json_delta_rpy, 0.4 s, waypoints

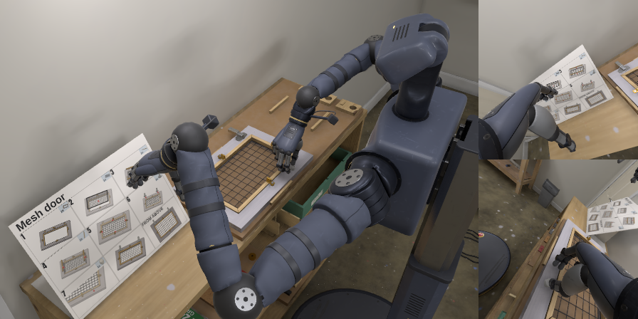R 372 -89 928, 0 0 -100, 11 99 0, 25, tips 15 27 125, 24 67 125, 7 67 125, -10 40 66, -21 39 60. L 482 374 1168, 0 0 -100, -100 0 0, 96, tips 15 12 123, 21 -106 124, 4 -106 125, -13 -107 122, -28 -104 102. Base. Camera -81 951 1954, 39 -64 -66, -85 -52 0

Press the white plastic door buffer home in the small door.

{"right": {"position": {"x": -0.7, "y": -0.2, "z": -12.7}, "rotation": {"roll": 0.1, "pitch": 0.0, "yaw": 0.0}, "thumb": {"thumb_x": -0.3, "thumb_y": -0.6, "thumb_z": -0.2}, "index": {"index_x": 0.0, "index_y": 0.1, "index_z": 0.0}, "middle": {"middle_x": 0.1, "middle_y": 0.0, "middle_z": 0.0}, "ring": {"ring_x": -0.1, "ring_y": 0.0, "ring_z": -0.1}, "little": {"little_x": -0.5, "little_y": -0.1, "little_z": -0.4}}, "left": {"position": {"x": -0.3, "y": -0.3, "z": 0.2}}}
